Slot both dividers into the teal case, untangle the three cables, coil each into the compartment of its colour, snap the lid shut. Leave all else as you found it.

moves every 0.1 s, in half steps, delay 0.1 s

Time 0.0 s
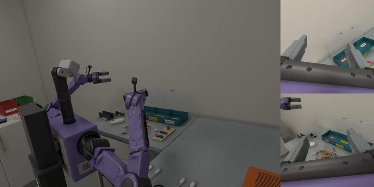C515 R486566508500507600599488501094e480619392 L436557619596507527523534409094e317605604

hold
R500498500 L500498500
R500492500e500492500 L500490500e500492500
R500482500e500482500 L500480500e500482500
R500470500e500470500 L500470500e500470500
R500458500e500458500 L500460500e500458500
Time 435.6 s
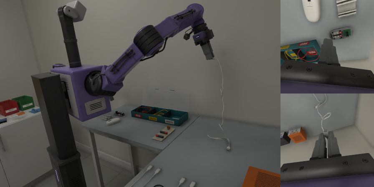C515 R581529485529595489566488574010e507499436 L434603609521598501461508592000e341534622

hold
hold
hold
hold
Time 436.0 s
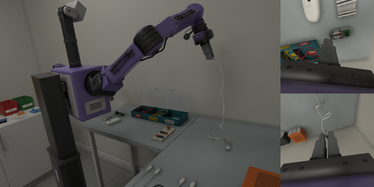C515 R581529485529595489566488574010e507499436 L434603610522598501461508592000e341534622

hold
hold
hold
hold
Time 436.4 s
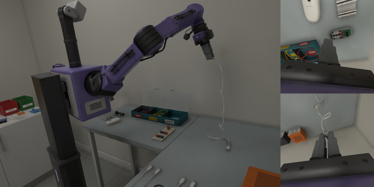C515 R581529485529595489566488574010e507499436 L434603610522598501461508592000e341535622

hold
hold
hold
R484506519500498500500 L509498496499484498524
R467512539 L520496493496470498500
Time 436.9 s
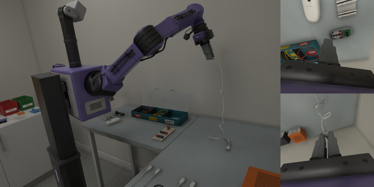C515 R581529485529595489566488574010e507499436 L434603609522598501461508592000e341535622

R454516556 L529496489493458497500
R449518562500498500500 L531496488493452497500
R447518563501496502500 L532496486492450496500
R447520563 L532496486492450496500e541474512
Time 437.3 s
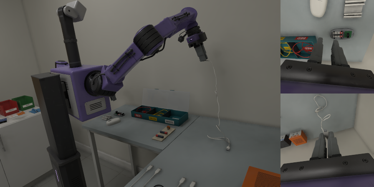C515 R575531493530595489566488575010e507499436 L438602608522597503442510581024e346529624

R446522562501496502500 L532494486492450496500e543478511
R446524562 L531496488492450496500
R446528562500496500500 L531496488493450497500
R446530562 L529498489493450497500
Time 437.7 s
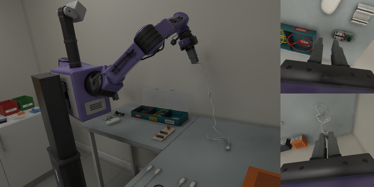C515 R566534503529595490564488576010e507499438 L443602606523597505423515562024e353525626

R447534560 L528498487492450496500
R448536558501498502500 L529498486492450496500
R450540556 L529498486492450496500
R448542555 L531500485490450497500
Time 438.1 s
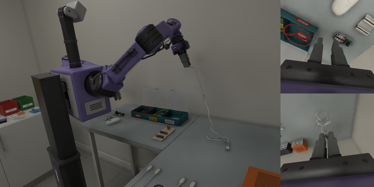C515 R558540513529595490563488577010e508498441 L448601604522597508409518539024e360522627

R450546554501498502500 L531500485488450497500
R450548554 L530502483486450498500
R450550554e518512529 L528504484486452498500
R450552551 L527504486488452497500
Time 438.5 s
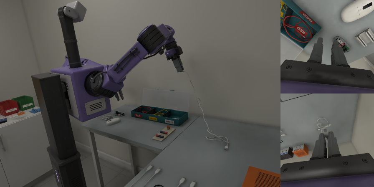C515 R551547521529595491563489577010e510499445 L452602602521597508403520512024e367520628

R452552550501498502500 L527506486488452497500
R454556548 L527506486488450497500
R455556547 L527506486487450499500
R454558546 L525506487487450499500
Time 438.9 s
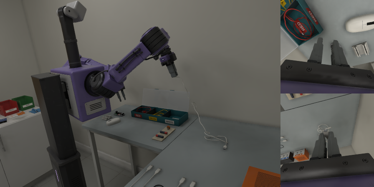C515 R544555529529595491562489577010e513500451 L457602599521598507404522485024e373520628

R457558543 L521508488487452499500
R458560541 L519508489488452497500
R459560539501498502500 L516508491488452497500
R463560537 L515506494488450497500
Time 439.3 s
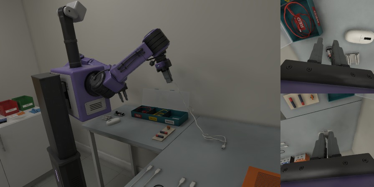C515 R537564536528595491562489578010e515502457 L460604597519598505411520459024e378520629

R464562536 L513508493488450497500
R466564535 L513508493488450497500
R466566532 L511508495488452497500
R466566532 L509508496488454497500
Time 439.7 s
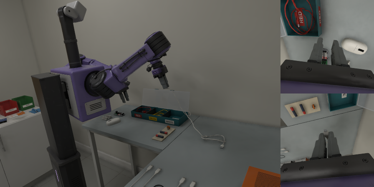C515 R532574541528596491562489578010e517504463 L462605596520598504426518435024e380522629

R466566532 L506506498492466499500
R466566532 L503504498
R468566531
R468570531
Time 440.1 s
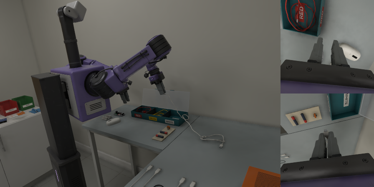C515 R526584546528596491562489578010e519508470 L463606596520598503439515423024e381523629

R465586533
R460604537
R461616535
R465620530503498500500
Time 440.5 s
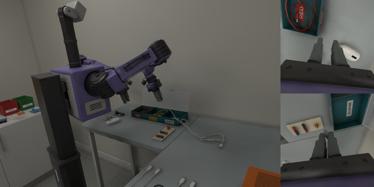C515 R521598552528596491562489578010e520513478 L463606596520598503439515422024e381523629

R472620526
R475618520
R477616516
R482610513
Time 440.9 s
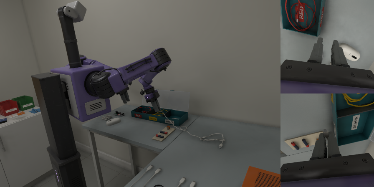C515 R517616556528596492561489578010e520523488 L463606596520598503439515422024e381523629

R487598507500500500500
R494584502
R500572497498500501500
R504564495
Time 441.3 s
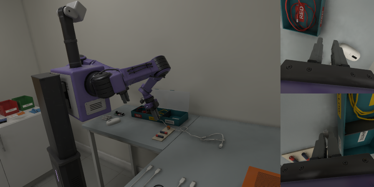C515 R515632557528596492561489578010e520532494 L463606596520598503439515422024e381523629

R504546495
hold
hold
hold
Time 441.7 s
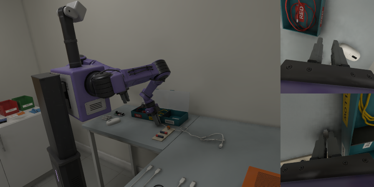C515 R515639556527596491561490578010e520537496 L463606596520598503439515422024e381523629

hold
R500500500499500498510
hold
hold
hold
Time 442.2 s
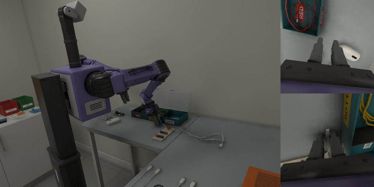C515 R515639556528596491561490578020e520537496 L463606596520598503439515422024e381523629

R502496499
R500484497500502500500
R501466494502504499500
R503438490506514498500e510466470
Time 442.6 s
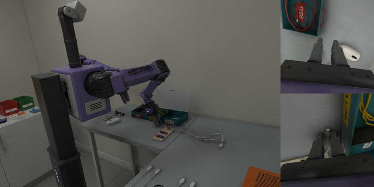C515 R515638556528596491561490578020e520537496 L463606596520598503439515422024e381523629

R506412481510526497504e515452452
R519392464521552495500e522446422
R533382444530576493510 L503500498
R552384418539604492500 L523502484e529504499
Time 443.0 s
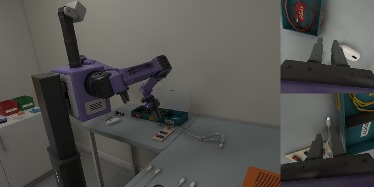C515 R516627554528596492570485570024e522531489 L463606596520598503439515422024e381523629

R568392399544622493500 L546506469500500503500e562504494
R580412382550636494500 L574510449499500506500
R589432374552644497500 L596514435497500507500
R594454370552648500500 L610518423497502507500
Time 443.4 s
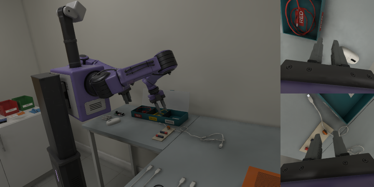C515 R525610540529596497595471514030e525524466 L468607593519598503439514422024e389524628

R595470369552650504503 L614520419497502507500
R595484372551650505500 L610528420496502508500
R594492375552650507500 L602536423497500510500
R593500380550650508500 L595544426497500510500
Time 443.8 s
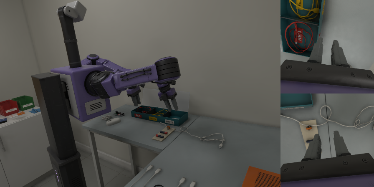C515 R540603521528596502574480436033e522530438 L485610581514599502438510423024e411526621

R591504384550650508500 L592552429499500508500
R588508389548650512500 L588556431499500508500
R582508396546650516500 L585556433499500508500
R578510404545650517500 L577552439499500508500
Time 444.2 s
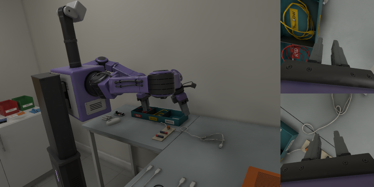C515 R554603502527596507505506400033e513538420 L500617570508600501437506422024e428532610

R573514410543650518500 L567546446499500508500
R567516419543650518500 L546532464
R560518427541650519500 L525518480
R553518437541652519500
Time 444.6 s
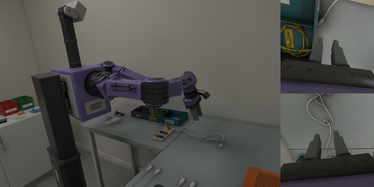C515 R566605488524597510431524431033e507542413 L511625561503600500437502422024e439540596

R546518444539650519500
R540520453536646519500
R535522463533636518500
R527520473529614516500
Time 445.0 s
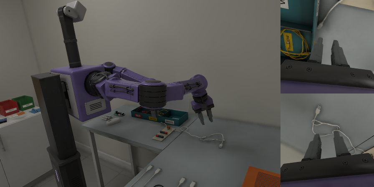C515 R573608479523597512403522507033e504543411 L512625560503600500437502422024e440541595

R520516480523590511500
R512510489515558507500
R505506494
hold
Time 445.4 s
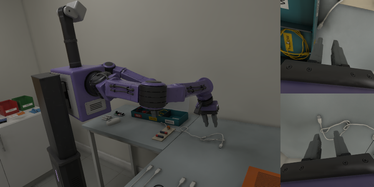C515 R577611475523597513420511559033e504544411 L512625560503600500437502422024e440541595

hold
hold
hold
R515510514496488498489 L513504491503514498495
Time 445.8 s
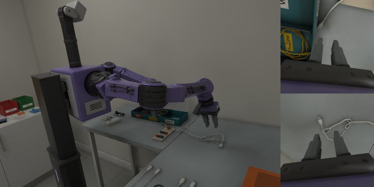C515 R577612474523596513423509563033e504544411 L512625560503600500437502422024e440541595

R533520528492474496500 L529510479505528494500
R556534546487456492500 L546518464509546491500
R573544556483444490500e567478582 L558522458510556490500
R580552563482438489500 L559522455511558492500
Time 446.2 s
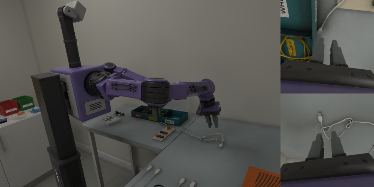C515 R581614478523597513417513554022e509541416 L515627557505600502429505430019e442542591

R579556564483438487500 L552518460510552493500
R562558554485446489500 L534512473506536495500
R545556541486456491500
R526542526490472493500 L508502494
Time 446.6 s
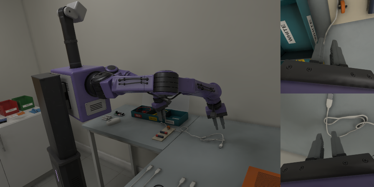C515 R593623487524596511405521524022e519539431 L523630551510599505412511453019e446546581

L503500498500502497500
hold
hold
hold
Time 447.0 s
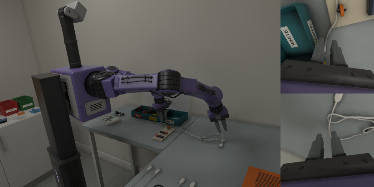C515 R597628490526596510404525512022e522541437 L524630550511599505411512456019e446547580

hold
R501516502 L500518503498498501497
R501532502 L501538504498496501497
R501546502 L498552504498494501500
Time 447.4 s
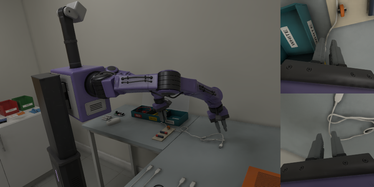C515 R597629490526596510404525511022e522541437 L524631550511599505411512456016e446547580

R503548500 L498552504498490501500
R501536502 L495540506498482501500
R500520500500500500478 L493526510495474504500
L489514513495466506500
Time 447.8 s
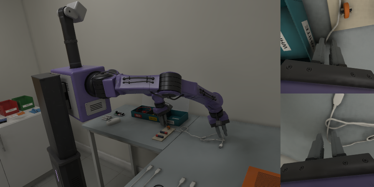C515 R597636490526596510404525511019e523543440 L524639551510599504414511450016e446552578

R498502501 L485508513493460507500
L482504516493460510500
L479502518493460510500
L476502522493462510500
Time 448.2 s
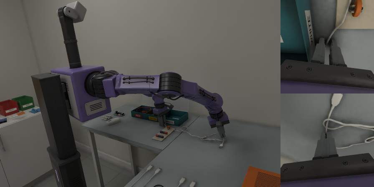C515 R597636490526596510404525511002e523544440 L522640553505600502426505434016e445554578

L475502520494466509500
L482502516497476507500
L489500508498486504500
hold
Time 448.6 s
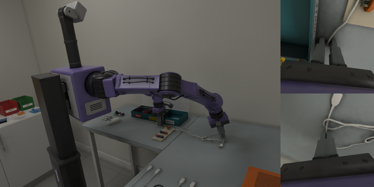C515 R597636490526596510404525511002e523544440 L519640556500600500438500422016e445554581

hold
hold
L500500500500500500484
hold
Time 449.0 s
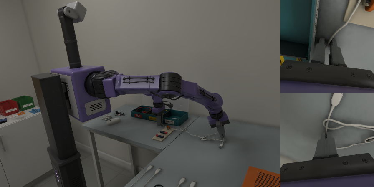C515 R597636490526596510404525511002e523544440 L518640556500600500439500421016e444554581

hold
hold
hold
hold
R506496518500500497500
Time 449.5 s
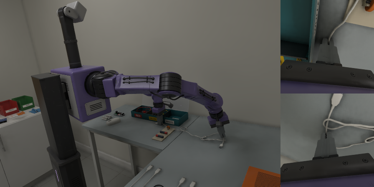C515 R597636490526596510404525511002e523544440 L518640556500600500439500421003e444554581

R510492537502500496500
R511488556501498494500
R510488565501496494500
R499488570498490494500
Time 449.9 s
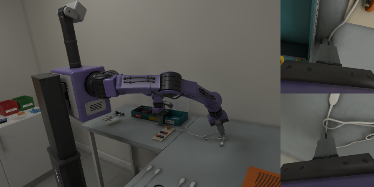C515 R598635495528596510404526511002e524544443 L518640556500600500439500421003e444554581

R490490571496486495500
R481490569495482496500
R474492566494480499500
R467492561493480500500
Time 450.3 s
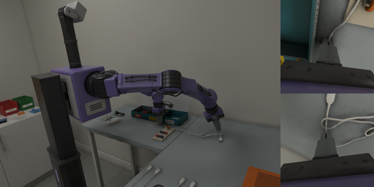C515 R597634506529595511404529504002e526543449 L518640556500600500439500421003e444554581

R466492555493480500500
R474494539496484501500
hold
hold
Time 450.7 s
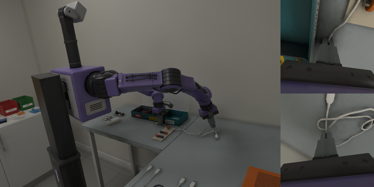C515 R593633514528595510404529493002e526542453 L518640556500600500439500421003e444554581

hold
hold
hold
hold
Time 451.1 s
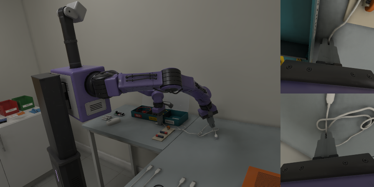C515 R592633515528596511404528492002e526542454 L518640556500600500439500421003e444554581

R498500501
hold
hold
R498498501
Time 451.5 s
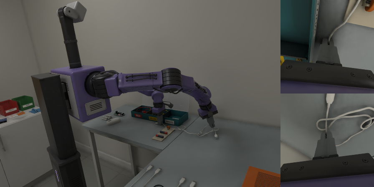C515 R592633515528596511404528492002e526542454 L518640556500600500439500421003e444554581

hold
hold
hold
R518498484504510499500
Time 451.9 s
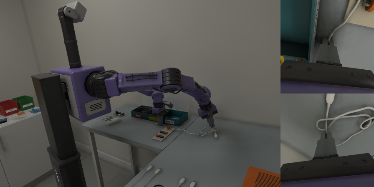C515 R592632515528596511404528492002e526542454 L518640556500600500439500421003e444554581

R539496469510518497500
R562494453518526494500
R575492443521532492500
R579484438524534492500
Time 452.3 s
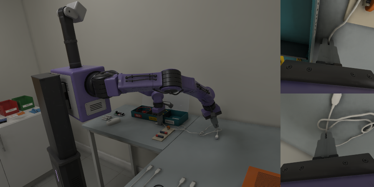C515 R598632511530594513405530503002e526543452 L518640556500600500439500421003e444554581

R577472436527536493500
R569454435528532494500
R559438438528530494500
R550424439531526495500
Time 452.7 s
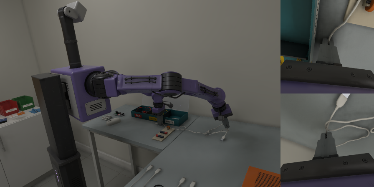C515 R609628501536591520408531524002e525545447 L518640556500600500439500421003e444554581

R543416439531524495500 L498496501
R538412443531524495500 L500480503
R534408445529522496500 L501462504502500499500
R528406450528518497500 L501446504502500496500
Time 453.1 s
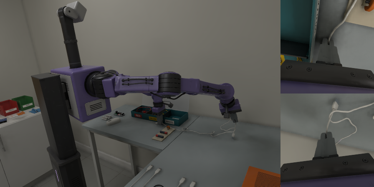C515 R616615491542586530413528541002e523543438 L518639556500600500439500421003e444554582

R523404454526514498500 L501440504
R515402457524510500500 L501436504502502496500
R511402460523508501500 L499434506502500496500
R509408464520506500500 L497432507502500496500
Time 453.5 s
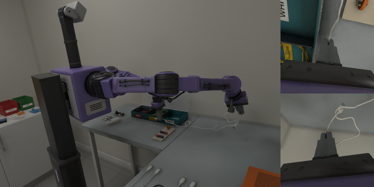C515 R620600484545581538417522551002e519541431 L519630557502600501439502421003e444548585

R508418470517504500500 L496430508502500496500
R505442479513502501500 L495428511
L494428509500500497500
L494430509500500497500
